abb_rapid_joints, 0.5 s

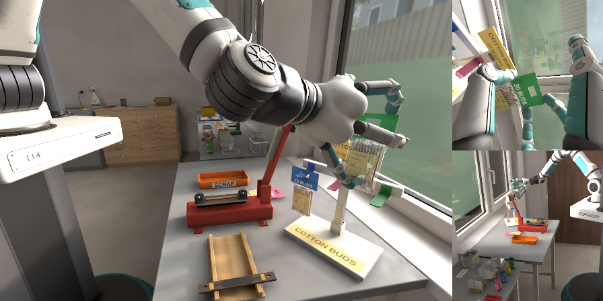R joints 9 38 98 -70 -48 111, 803 55 307, 76 58 -30, 65 -67 36, 68, tips 0 -43 147, 98 -32 140, 22 32 146, -26 36 147, -98 -32 140. Torso joints 656. Base. Camera 660 -343 386, -25 92 -32, 97 25 -2
MoveAbsJ [9.4,37.9,97.5,-69.6,-47.9,111.1], vmax, fine, tool0;
g_MoveTo 68.1;
Set_thumb [0.0,-42.6,146.6];
Set_index [97.8,-31.5,140.2];
Set_middle [21.9,31.6,145.7];
Set_ring [-26.4,36.4,147.4];
Set_little [-97.6,-31.7,140.4];
Set_torso [656.4];
Set_base [0.0,0.0,0.0];

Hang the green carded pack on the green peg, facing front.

MoveAbsJ [16.6,63.2,78.2,-76.0,-70.6,109.7], vmax, fine, tool0;
g_MoveTo 53.4;
Set_thumb [0.0,-37.6,145.5];
Set_index [97.6,-31.4,140.4];
Set_middle [21.9,30.6,145.7];
Set_ring [-23.0,29.6,145.7];
Set_little [-97.1,-31.6,140.7];
Set_base [-0.1,0.0,0.0];
